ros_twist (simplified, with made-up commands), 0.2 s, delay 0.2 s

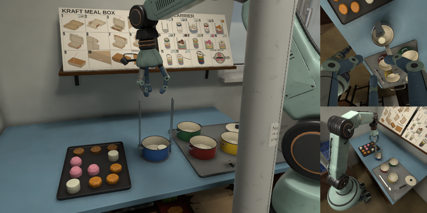R 456 205 305, -8 -11 -99, 56 -83 5, 49, tips 0 -32 147, 28 17 146, -29 16 146. Base. Camera -277 431 545, 88 -31 -37, -32 -95 3

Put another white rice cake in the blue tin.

twist: {linear: {x: -0.059, y: 0.230, z: -0.099}, angular: {x: 0.13, y: -0.11, z: 0.35}}
gripper: {position: 0.049}
thumb: {thumb_x: 0.000, thumb_y: 0.000, thumb_z: 0.000}
index: {index_x: 0.000, index_y: 0.000, index_z: 0.000}
middle: {middle_x: 0.000, middle_y: 0.000, middle_z: 0.000}
cmd_vel: {linear: {x: 0.000, y: 0.000}, angular: {z: 0.00}}
